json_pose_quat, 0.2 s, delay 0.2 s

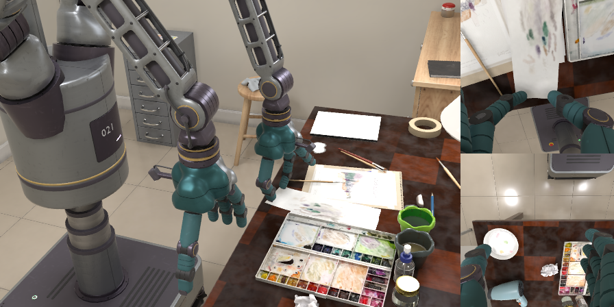R 659 -373 200, 0 0 -100, 0 100 0, 202, tips 0 -119 232, 37 116 235, 0 116 235, -37 116 235. L 669 114 35, 0 0 -100, -21 -98 0, 45, tips 0 38 232, 37 -161 210, 0 -35 235, -37 -162 209. Camera 1090 -1214 1017, -34 78 -52, 93 36 -5
{"right": {"position": [0.659, -0.373, 0.200], "rotation": [0.001, 0.000, -1.000, 0.000], "gripper": 0.202, "thumb": [0.000, -0.119, 0.232], "index": [0.037, 0.116, 0.235], "middle": [0.000, 0.116, 0.235], "ring": [-0.037, 0.116, 0.235]}, "left": {"position": [0.669, 0.114, 0.035], "rotation": [0.001, -0.994, 0.107, -0.001], "gripper": 0.045, "thumb": [0.000, 0.038, 0.232], "index": [0.037, -0.161, 0.210], "middle": [0.000, -0.035, 0.235], "ring": [-0.037, -0.162, 0.209]}}

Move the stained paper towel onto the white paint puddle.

{"right": {"rotation": [0.000, 0.000, -1.000, 0.000]}, "left": {"position": [0.669, 0.115, 0.030], "index": [0.037, -0.165, 0.205], "ring": [-0.037, -0.164, 0.206]}}
